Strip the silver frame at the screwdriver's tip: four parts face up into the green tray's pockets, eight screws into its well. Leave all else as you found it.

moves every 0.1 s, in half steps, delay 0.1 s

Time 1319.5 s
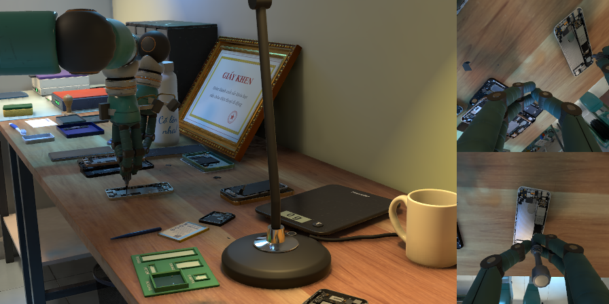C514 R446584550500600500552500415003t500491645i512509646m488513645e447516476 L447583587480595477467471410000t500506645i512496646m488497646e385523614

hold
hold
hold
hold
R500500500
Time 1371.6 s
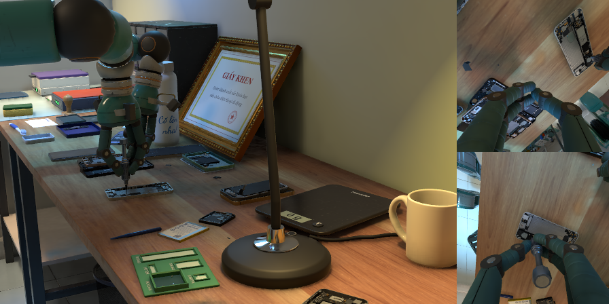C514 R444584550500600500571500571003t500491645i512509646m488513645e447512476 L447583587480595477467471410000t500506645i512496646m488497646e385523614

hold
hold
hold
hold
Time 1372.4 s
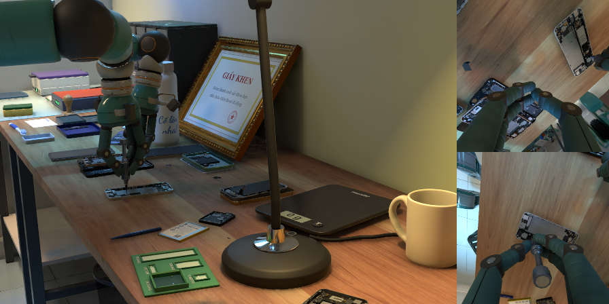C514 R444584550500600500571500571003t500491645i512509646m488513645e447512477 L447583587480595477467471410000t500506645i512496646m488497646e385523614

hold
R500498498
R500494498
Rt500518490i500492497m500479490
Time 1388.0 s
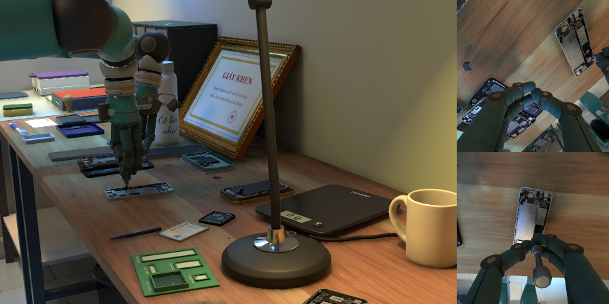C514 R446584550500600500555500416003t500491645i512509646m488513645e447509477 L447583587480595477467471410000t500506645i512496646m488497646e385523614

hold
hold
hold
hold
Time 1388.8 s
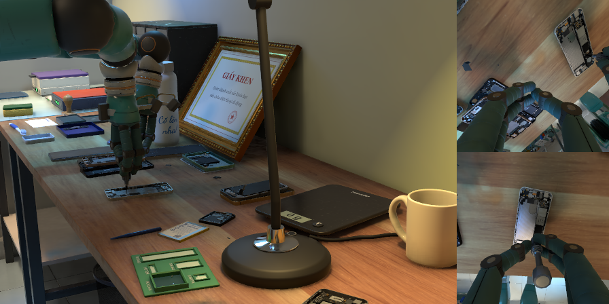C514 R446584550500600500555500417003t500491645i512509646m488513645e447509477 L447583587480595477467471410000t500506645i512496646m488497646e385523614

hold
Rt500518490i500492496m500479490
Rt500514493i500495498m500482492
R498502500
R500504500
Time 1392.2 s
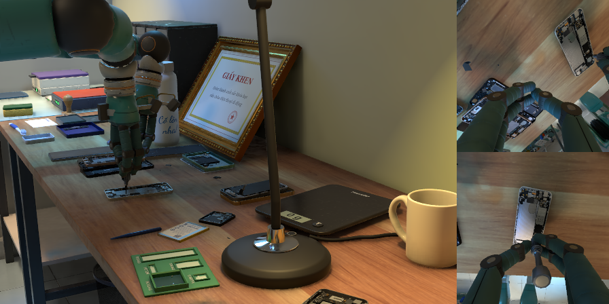C514 R446584550500600500555500417004t500490645i512509646m488513645e447509477 L447583587480595477467471410000t500506645i512496646m488497646e385523614

Rt500519490i500491496m500479490
Rt500521489i500489496m500478490
hold
Ri500490496
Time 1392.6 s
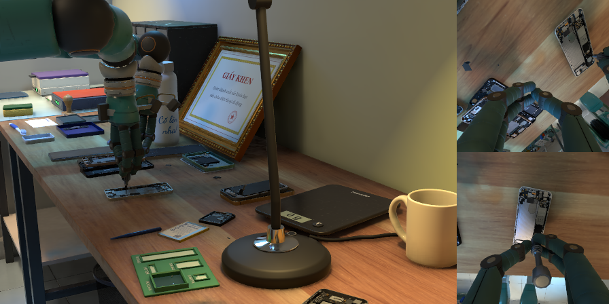C514 R446584550500600500555500417003t500491645i512509646m488513645e447509477 L447583587480595477467471410000t500506645i512496646m488497646e385523614

hold
hold
hold
hold
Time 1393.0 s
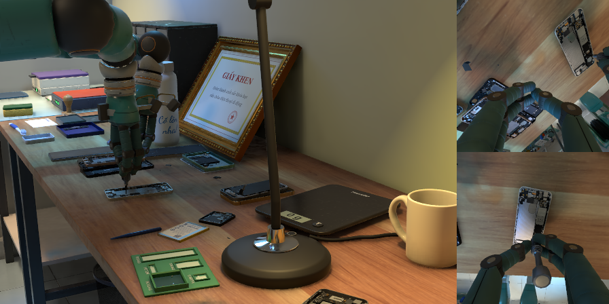C514 R446584550500600500555500417003t500491645i512509646m488513645e447509477 L447583587480595477467471410000t500506645i512496646m488497646e385523614

hold
hold
hold
R500504500500496500500
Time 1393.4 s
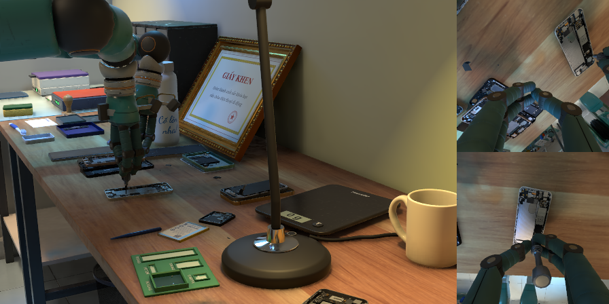C514 R446584550500600500555500417003t500491645i512509646m488513645e447509477 L447583587480595477467471410000t500506645i512496646m488497646e385523614

R498504500500470500500
R498504500498442500500e500502500
R496504501498418500500
R496504501500404500500e500502500
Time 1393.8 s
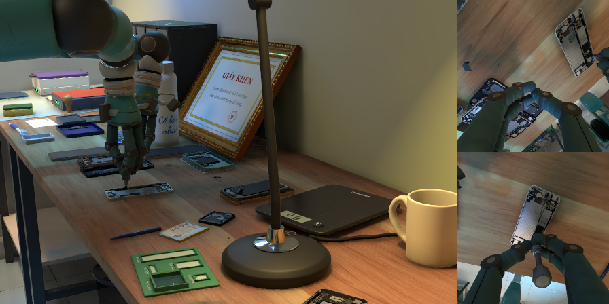C514 R445584550500600500576500435003t500491645i512509646m488513645e447509477 L447583587480595477467471410000t500506645i512496646m488497646e385523614

R496504499500396500500
R495504497500396500500
R495504497498396500500e500500500
R497504496498396500500
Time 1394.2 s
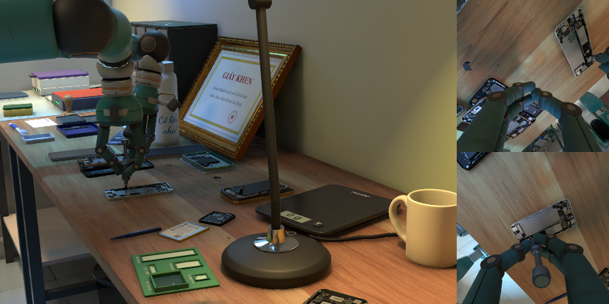C514 R444584549500600500599500514003t500491645i512509646m488513645e447510477 L447583587480595477467471410000t500506645i512496646m488497646e385523614

R498504498498396500500
R497504496500402502500
R499504496500438502500e500500500
R500504498500476500500
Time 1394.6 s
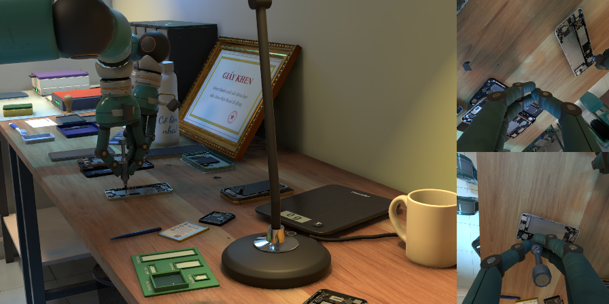C514 R444584549500600500572500570003t500491645i512509646m488513645e447510476 L447583587480595477467471410000t500506645i512496646m488497646e385523614

hold
hold
hold
hold
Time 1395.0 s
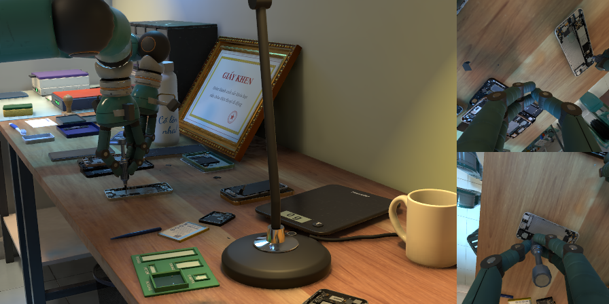C514 R444584549500600500570500571003t500491645i512509646m488513645e447510476 L447583587480595477467471410000t500506645i512496646m488497646e385523614

hold
hold
hold
hold
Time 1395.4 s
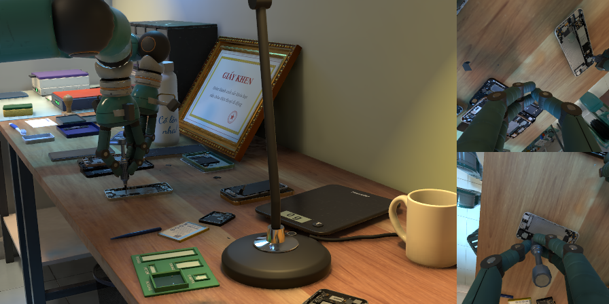C514 R444584549500600500570500571003t500491645i512509646m488513645e447510476 L447583587480595477467471410000t500506645i512496646m488497646e385523614

hold
hold
hold
R500504498500494500500
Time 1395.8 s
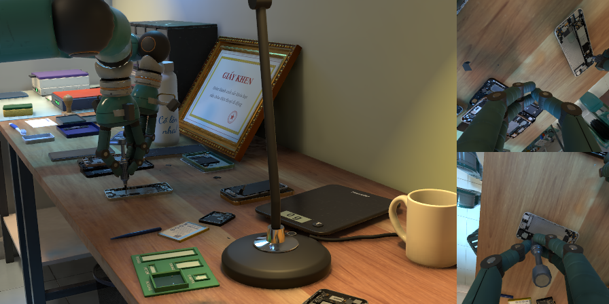C514 R444584549500600500570500571003t500491645i512509646m488513645e447510476 L447583587480595477467471410000t500506645i512496646m488497646e385523614

R500504498498470500500
R500504498498442500500
R499504496500416502500
R501504494500402502500e501502494
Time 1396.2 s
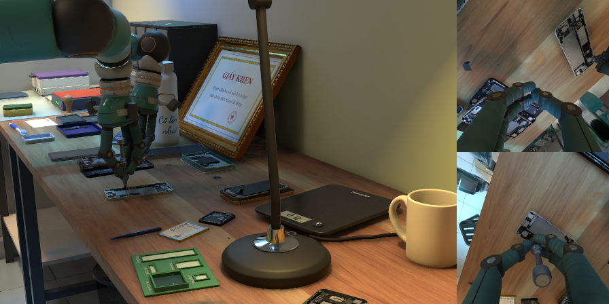C514 R444584549500600500538500592003t500491645i512509646m488513645e447511476 L447583587480595477467471410000t500506645i512496646m488497646e385523614

R501504496498396500500
R501504496498394500500
R503504495500394500500e500500498
R503504495500396500500
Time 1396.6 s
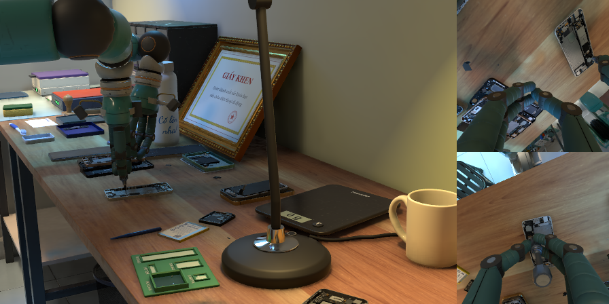C514 R444584548500600500464500593003t500491645i512509646m488513645e447511475 L447583587480595477467471410000t500506645i512496646m488497646e385523614

R504504497500396500500
R502504498498402500500
R502504498498438500500
R500504500500476500500
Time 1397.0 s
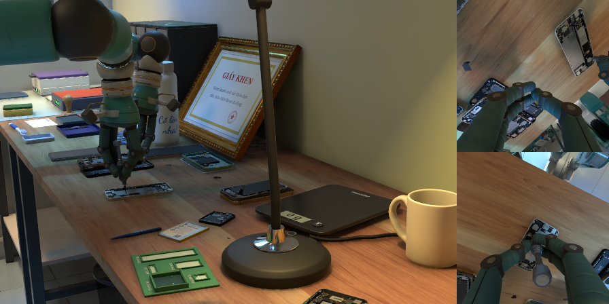C514 R445584547500600500415500553003t500491645i512509646m488513645e447511474 L447583587480595477467471410000t500506645i512496646m488497646e385523614

hold
hold
hold
hold
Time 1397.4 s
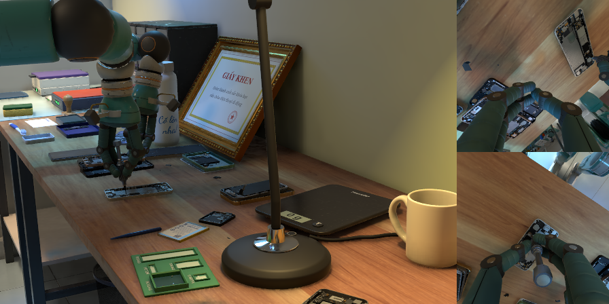C514 R445584548500600500414500552003t500491645i512509646m488513645e447511474 L447583587480595477467471410000t500506645i512496646m488497646e385523614

hold
hold
hold
hold
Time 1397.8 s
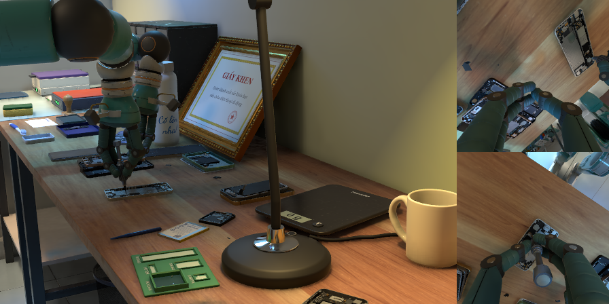C514 R445584548500600500414500552003t500491645i512509646m488513645e447511474 L447583587480595477467471410000t500506645i512496646m488497646e385523614

hold
hold
hold
hold
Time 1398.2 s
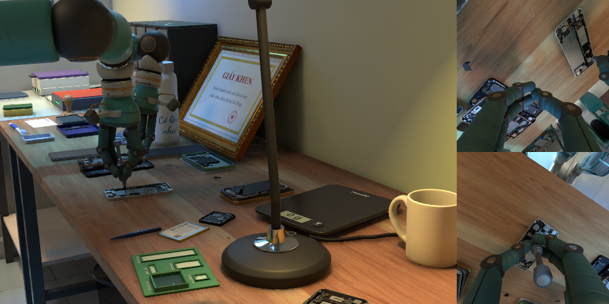C514 R445584548500600500414500552003t500491645i512509646m488513645e447511474 L447583587480595477467471410000t500506645i512496646m488497646e385523614

R502504500498470500500e500496500
R502504500498438500500
R504504499498416500500
R504504499500404500500e500502500
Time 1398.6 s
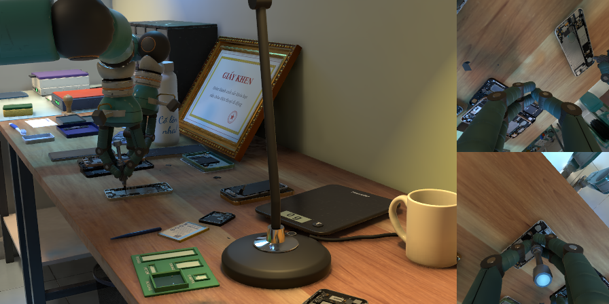C514 R445584548500600500401500516003t500491645i512509646m488513645e447511474 L447583587480595477467471410000t500506645i512496646m488497646e385523614

R504504501500398500500
R502504502498396500500i500489495
R503504504498396500500e500504502
R503504504500396500500
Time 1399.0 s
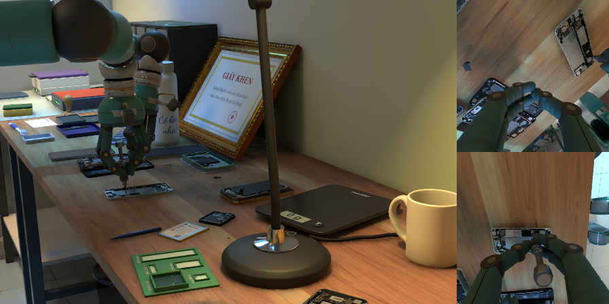C514 R446584548500600500412500452003t500491645i512509646m488513645e447512474 L447583587480595477467471410000t500506645i512496646m488497646e385523614

R500504502500396500500e499498506
R500504502498404500500
R500504502498438500500
R500504502500476500500
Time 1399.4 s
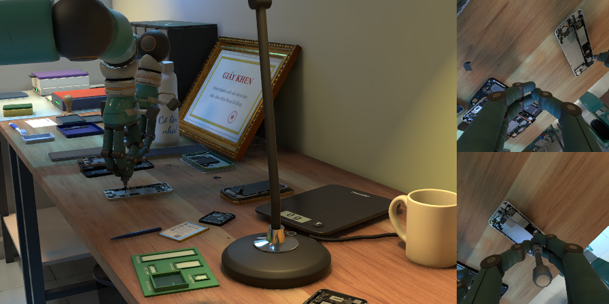C514 R446584549500600500464500407003t500491645i512509646m488513645e447511475 L447583587480595477467471410000t500506645i512496646m488497646e385523614

R500504500
hold
hold
hold
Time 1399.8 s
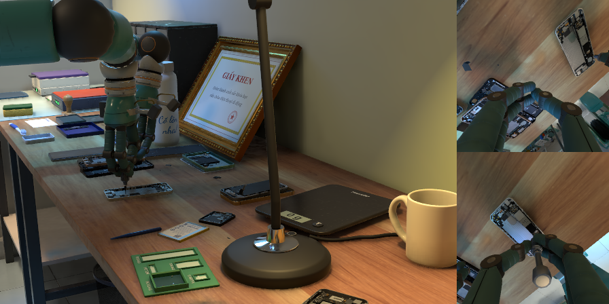C514 R446584549500600500469500405003t500491645i512509646m488513645e447512475 L447583587480595477467471410000t500506645i512496646m488497646e385523614

hold
hold
hold
hold
